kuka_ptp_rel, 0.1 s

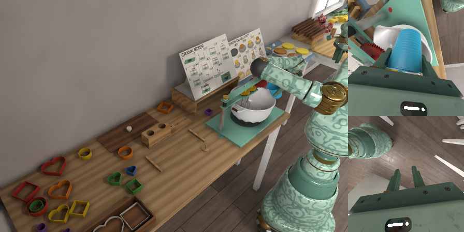R joints 109 103 -84 136 -127 133 -60, 256 -420 1118, -1 1 -100, 70 -71 -1, 31. L joints 105 16 -101 123 -138 109 -59, 380 43 1046, 32 11 -94, -73 66 -17, 73. Torso joints 372. Base. Camera -194 1338 1943, 57 -51 -65, -67 -74 0

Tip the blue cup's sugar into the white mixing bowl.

L: PTP_REL {A1 2.64, A2 -5.22, A3 -3.77, A4 -2.01, A5 -0.37, A6 3.35, A7 -0.60}
L: GRIP(67.4)
